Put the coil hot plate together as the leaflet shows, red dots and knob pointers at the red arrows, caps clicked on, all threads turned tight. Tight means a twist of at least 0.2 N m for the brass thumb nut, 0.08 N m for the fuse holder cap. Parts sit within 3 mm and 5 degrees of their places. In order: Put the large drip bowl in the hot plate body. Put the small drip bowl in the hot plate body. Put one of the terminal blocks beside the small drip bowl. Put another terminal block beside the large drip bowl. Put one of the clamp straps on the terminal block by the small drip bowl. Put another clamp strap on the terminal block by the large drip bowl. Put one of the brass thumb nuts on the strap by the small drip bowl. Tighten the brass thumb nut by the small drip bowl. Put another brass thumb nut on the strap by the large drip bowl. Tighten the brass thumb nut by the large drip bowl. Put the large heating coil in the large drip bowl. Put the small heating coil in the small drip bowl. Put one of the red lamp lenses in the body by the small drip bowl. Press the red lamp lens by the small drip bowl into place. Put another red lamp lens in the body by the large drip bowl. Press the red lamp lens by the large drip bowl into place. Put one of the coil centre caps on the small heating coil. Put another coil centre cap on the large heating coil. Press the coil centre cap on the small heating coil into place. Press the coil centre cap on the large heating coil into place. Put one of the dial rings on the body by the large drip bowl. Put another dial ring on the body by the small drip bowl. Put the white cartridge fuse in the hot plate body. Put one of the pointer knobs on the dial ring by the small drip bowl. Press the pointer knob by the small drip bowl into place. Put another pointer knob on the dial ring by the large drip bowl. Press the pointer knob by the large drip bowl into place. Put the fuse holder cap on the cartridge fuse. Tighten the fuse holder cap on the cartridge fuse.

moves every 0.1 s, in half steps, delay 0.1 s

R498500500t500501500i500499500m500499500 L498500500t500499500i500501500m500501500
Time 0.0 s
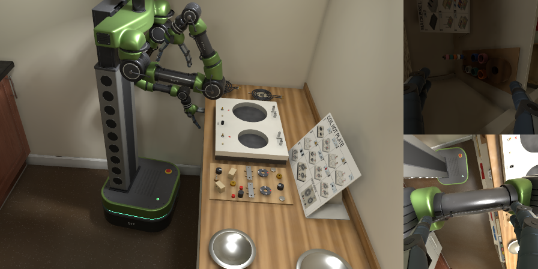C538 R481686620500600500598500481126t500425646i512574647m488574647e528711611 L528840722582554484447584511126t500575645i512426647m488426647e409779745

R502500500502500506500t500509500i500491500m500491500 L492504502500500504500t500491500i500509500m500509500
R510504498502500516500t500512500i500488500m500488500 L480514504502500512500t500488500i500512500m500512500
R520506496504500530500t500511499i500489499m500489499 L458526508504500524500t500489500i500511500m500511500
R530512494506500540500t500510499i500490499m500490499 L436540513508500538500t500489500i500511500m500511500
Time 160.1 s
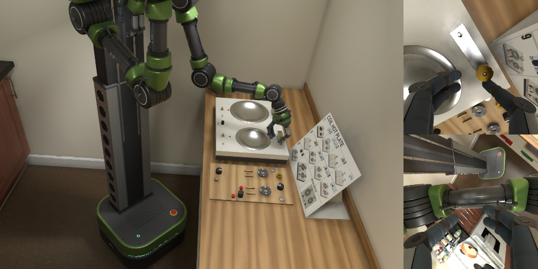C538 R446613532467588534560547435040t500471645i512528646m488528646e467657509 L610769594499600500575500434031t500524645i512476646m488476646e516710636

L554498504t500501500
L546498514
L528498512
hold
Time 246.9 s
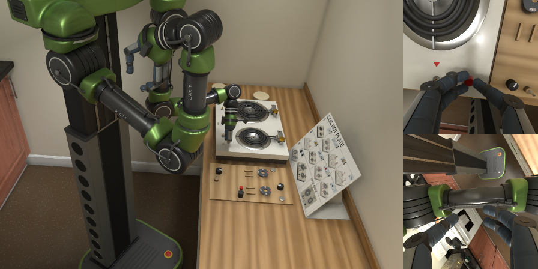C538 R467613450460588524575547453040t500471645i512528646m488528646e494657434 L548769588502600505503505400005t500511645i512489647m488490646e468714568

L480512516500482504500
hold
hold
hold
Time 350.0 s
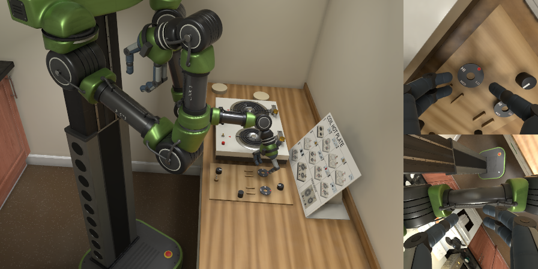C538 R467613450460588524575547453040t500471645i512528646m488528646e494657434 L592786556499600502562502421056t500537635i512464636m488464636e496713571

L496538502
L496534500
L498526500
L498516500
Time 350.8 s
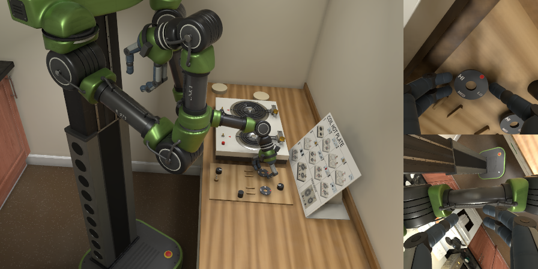C538 R467613450460588524575547453040t500471645i512528646m488528646e494657434 L591793556499600502561503421056t500537635i512464636m488464636e498713571

hold
Lt500496495i500504495m500504495
Li500505495m500505495
Lt500496496m500505496
Lt500496498i500504498m500504498
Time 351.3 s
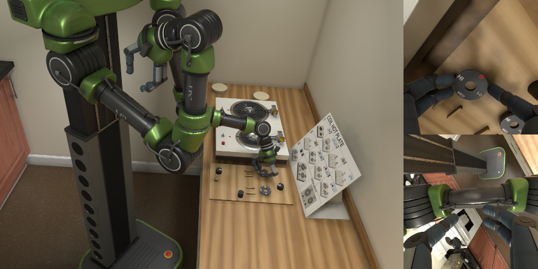C538 R467613450460588524575547453040t500471645i512528646m488528646e494657434 L591794556499600502561503421047t500533630i512469631m488469631e498713571

Lt500496499i500504499m500505499
Lt500495500i500505500m500505500
Lt500499500i500505500m500500501
Li500501500m500501500
Lt500497499i500502499m500502499
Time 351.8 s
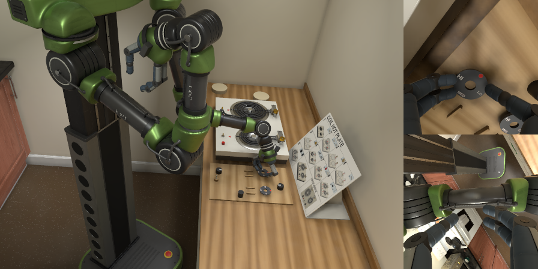C538 R467613450460588524575547453040t500471645i512528646m488528646e494657434 L591793556499600502561503421041t500530630i512472631m488472631e498713571

Lt500495498m500503499
L498498500
L498494500i500503499
L498488502t500497499i500504499m500503499
L496464504t500496499m500503499
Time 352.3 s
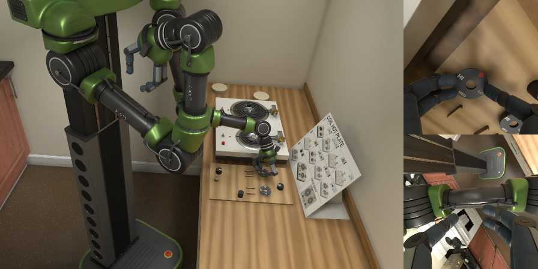C538 R467613450460588524575547453040t500471645i512528646m488528646e494657434 L591793556499600502561503421037t500527628i512473631m488473631e498713571

L494438512t500497499
L482412540
L469400574500498500500
L451410610500496500500t500496499m500503499
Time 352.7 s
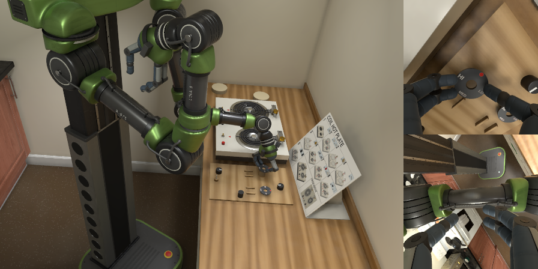C538 R467613450460588524575547453040t500471645i512528646m488528646e494657434 L590784559499600502561503421037t500527629i512473631m488474631e493714572

L441428637i500504499
L435452655t500495499m500504499
L433472663t500495498i500505499
L431484665500502502500t500494498
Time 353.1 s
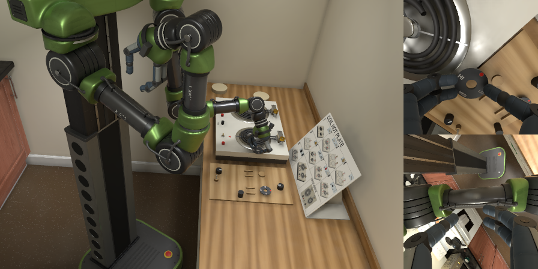C538 R467613450460588524575547453040t500471645i512528646m488528646e494657434 L583773577499600502562502422037t500527629i512473631m488474631e487714574

L429492667
L429494667502504502500
L431494667502504502500
L431494667502506500500
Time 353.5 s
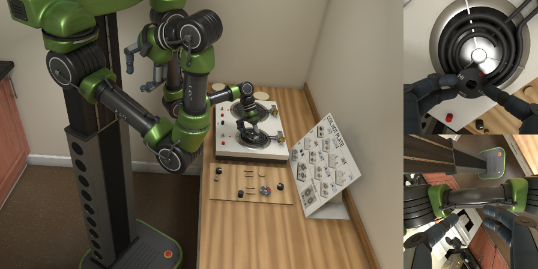C538 R467613450460588524575547453040t500471645i512528646m488528646e494657434 L572771603499600502562502421037t500527629i512473631m488474631e486714576

L429496667
L430496669
L430496669
L431494665
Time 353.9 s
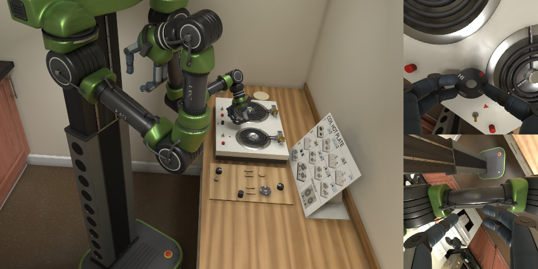C538 R467613450460588524575547453040t500471645i512528646m488528646e494657434 L560770633499600502560502420037t500527629i512473631m488474631e490713586

L433496659
L439500643500498502500
L447504620500496502500
L461514586
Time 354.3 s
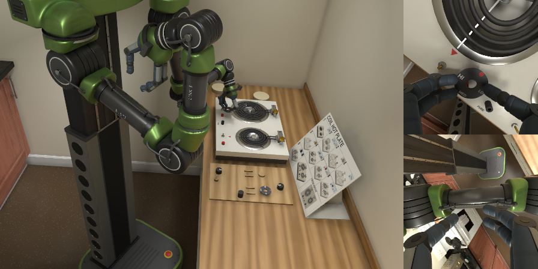C538 R467613450460588524575547453040t500471645i512528646m488528646e494657434 L552770655499600502560502420037t500527629i512473631m488474631e494710596

L474520554502496500500
L484518528
hold
hold
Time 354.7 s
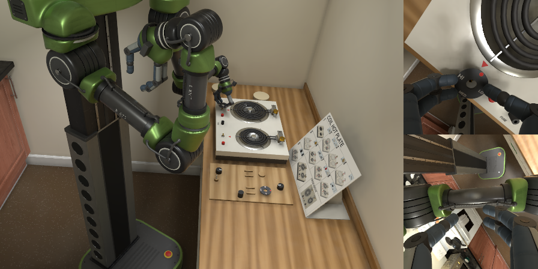C538 R467613450460588524575547453040t500471645i512528646m488528646e494657434 L547773666499600502561502421037t500527629i512473631m488474631e495707604

hold
hold
hold
L498510496498508496500
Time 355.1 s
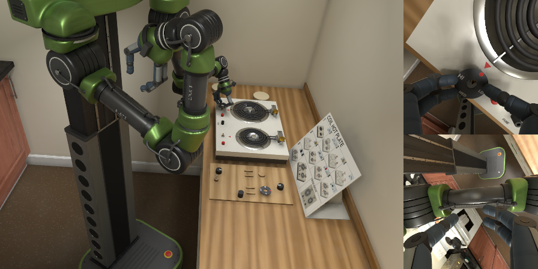C538 R467613450460588524575547453040t500471645i512528646m488528646e494657434 L547774667499600502562503421037t500527629i512473631m488474631e495707604

L496520494496514492500
L496526494496514490500
L496524496498510492500
L498520498
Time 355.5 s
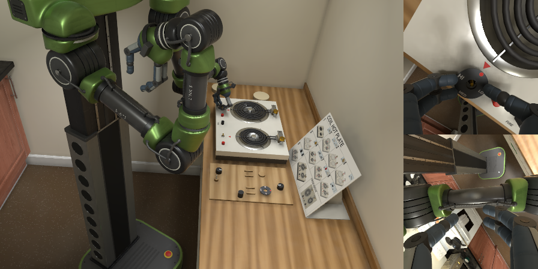C538 R467613450460588524575547453040t500471645i512528646m488528646e494657434 L547777666503600500557499418037t500527629i512473631m488474631e495707605

L498514498
L496510498
L496506498
hold
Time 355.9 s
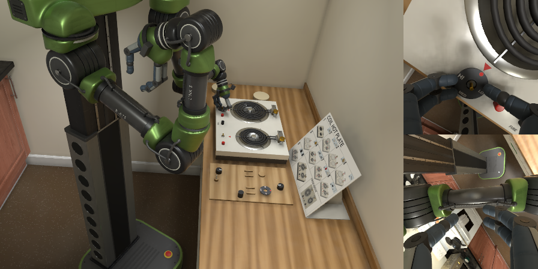C538 R467613450460588524575547453040t500471645i512528646m488528646e494657434 L547779666504600500556498417037t500527629i512473631m488474631e495707605

hold
hold
L498500500500504500500
L498500500500508500500
hold
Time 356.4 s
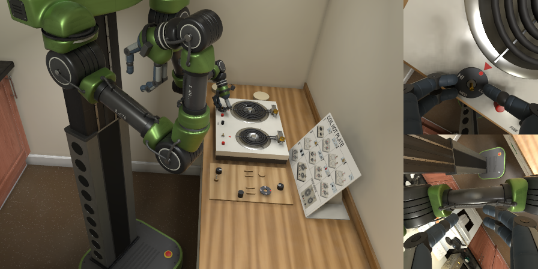C538 R467613450460588524575547453040t500471645i512528646m488528646e494657434 L546780666504600500555498416036t500527629i512473631m488474631e495707606

hold
hold
L498500500500502500500
hold
hold
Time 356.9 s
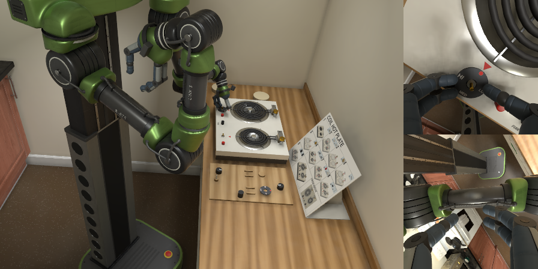C538 R467613450460588524575547453040t500471645i512528646m488528646e494657434 L546780666504600500553498415036t500527629i512473631m488474631e496707606

hold
Lt500497499i500503499m500502500
Lt500501500i500501500m500501500
Lt500502500i500498500m500498500
Lt500503500i500497500m500497500
